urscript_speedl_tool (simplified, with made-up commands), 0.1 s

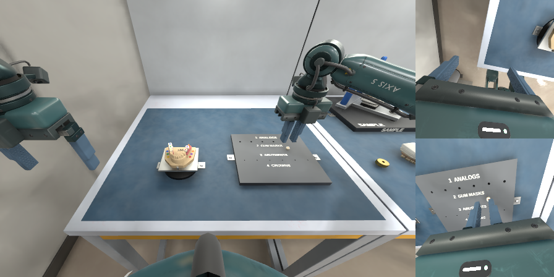R 234 289 350, -1 100 0, 100 1 9, 18. L -276 223 197, 0 100 0, 100 0 0, 110. Base. Head 0 40. Camera 347, 0 64 77, 100 0 0

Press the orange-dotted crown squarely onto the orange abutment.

right: speedl(in_tool([-0.001, 0.018, 0.044, 0.00, 0.00, 0.00]), a=5)
right: rq_move(213)
left: speedl(in_tool([0.000, 0.000, 0.000, 0.00, 0.00, 0.00]), a=5)
left: rq_move(0)
set_base([0.000, 0.000, 0.00])
set_head([0.00, 0.00])
